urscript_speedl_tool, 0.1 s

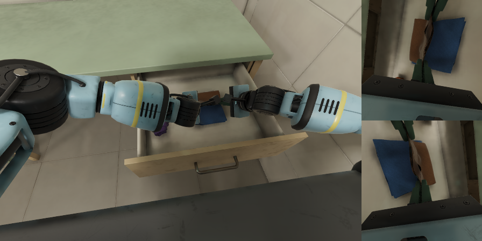R 173 483 395, -38 71 59, -10 -67 74, 3. L 58 482 374, 22 72 66, 11 65 -75, 3. Base. Head -8 58. Camera 1182, 0 85 53, 100 0 0

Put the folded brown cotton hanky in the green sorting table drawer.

speedl(in_tool([-0.005, -0.031, -0.003, 0.06, 0.06, 0.01]), a=5) # right
rq_move(255) # right
speedl(in_tool([-0.006, 0.024, 0.002, -0.05, 0.03, -0.04]), a=5) # left
rq_move(251) # left
set_base([0.000, 0.000, 0.00])
set_head([0.00, 0.00])
